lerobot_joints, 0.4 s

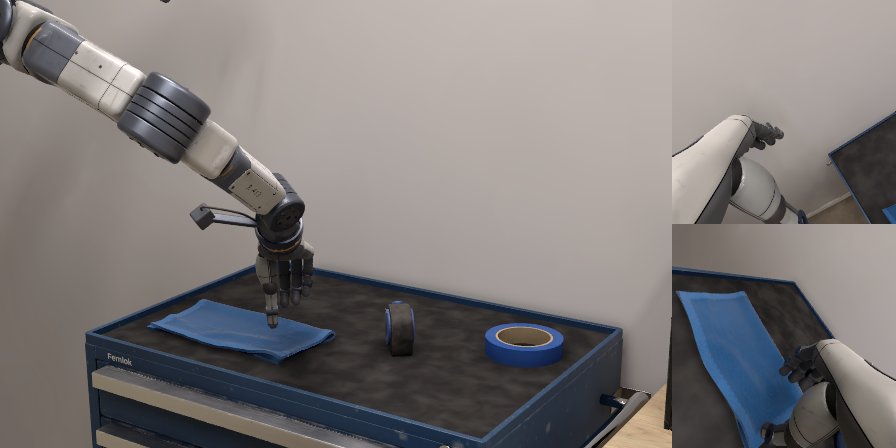R joints -23 73 -11 94 108 -25 -55, 352 -352 69, 5 4 -100, 84 53 6, 57, tips 15 10 124, 21 83 125, 4 82 125, -13 82 122, -28 84 110. L joints 112 -5 -71 64 67 -101 64, 488 -96 504, 0 0 -100, -100 0 0, 96, tips 15 12 123, 21 -106 124, 4 -106 125, -13 -107 122, -28 -104 102. Torso joints 844. Camera -861 -1299 611, 79 55 -26, 57 -82 -1
{"right_j1.pos": -23.3, "right_j2.pos": 73.0, "right_j3.pos": -10.8, "right_j4.pos": 94.3, "right_j5.pos": 108.1, "right_j6.pos": -24.9, "right_j7.pos": -55.0, "right_grip.pos": 60, "right_thumb_x.pos": 15.2, "right_thumb_y.pos": 10.3, "right_thumb_z.pos": 124.1, "right_index_x.pos": 20.9, "right_index_y.pos": 83.2, "right_index_z.pos": 125.1, "right_middle_x.pos": 4.1, "right_middle_y.pos": 82.3, "right_middle_z.pos": 124.9, "right_ring_x.pos": -12.6, "right_ring_y.pos": 82.3, "right_ring_z.pos": 121.8, "right_little_x.pos": -28.1, "right_little_y.pos": 83.5, "right_little_z.pos": 109.5, "left_j1.pos": 111.6, "left_j2.pos": -4.9, "left_j3.pos": -71.0, "left_j4.pos": 64.3, "left_j5.pos": 67.0, "left_j6.pos": -100.8, "left_j7.pos": 64.5, "left_grip.pos": 100, "left_thumb_x.pos": 15.0, "left_thumb_y.pos": 12.0, "left_thumb_z.pos": 123.1, "left_index_x.pos": 21.1, "left_index_y.pos": -105.6, "left_index_z.pos": 124.2, "left_middle_x.pos": 4.0, "left_middle_y.pos": -106.2, "left_middle_z.pos": 125.3, "left_ring_x.pos": -12.6, "left_ring_y.pos": -106.9, "left_ring_z.pos": 121.5, "left_little_x.pos": -28.1, "left_little_y.pos": -104.4, "left_little_z.pos": 102.2, "t1.pos": 844.5}

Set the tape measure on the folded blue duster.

{"right_j1.pos": -24.6, "right_j2.pos": 74.9, "right_j3.pos": -10.7, "right_j4.pos": 95.5, "right_j5.pos": 107.8, "right_j6.pos": -22.6, "right_j7.pos": -51.5, "right_grip.pos": 59, "right_thumb_x.pos": 15.4, "right_thumb_y.pos": 10.6, "right_thumb_z.pos": 124.3, "right_index_x.pos": 21.3, "right_index_y.pos": 82.3, "right_index_z.pos": 124.7, "right_middle_x.pos": 4.0, "right_middle_y.pos": 82.7, "right_middle_z.pos": 124.8, "right_ring_x.pos": -12.8, "right_ring_y.pos": 81.9, "right_ring_z.pos": 121.8, "right_little_x.pos": -27.8, "right_little_y.pos": 84.9, "right_little_z.pos": 109.1, "left_j1.pos": 111.6, "left_j2.pos": -4.9, "left_j3.pos": -71.0, "left_j4.pos": 64.3, "left_j5.pos": 67.0, "left_j6.pos": -100.8, "left_j7.pos": 64.5, "left_grip.pos": 100, "left_thumb_x.pos": 15.0, "left_thumb_y.pos": 12.0, "left_thumb_z.pos": 123.1, "left_index_x.pos": 21.1, "left_index_y.pos": -105.6, "left_index_z.pos": 124.2, "left_middle_x.pos": 4.0, "left_middle_y.pos": -106.2, "left_middle_z.pos": 125.3, "left_ring_x.pos": -12.6, "left_ring_y.pos": -106.9, "left_ring_z.pos": 121.5, "left_little_x.pos": -28.1, "left_little_y.pos": -104.4, "left_little_z.pos": 102.2, "t1.pos": 844.5}
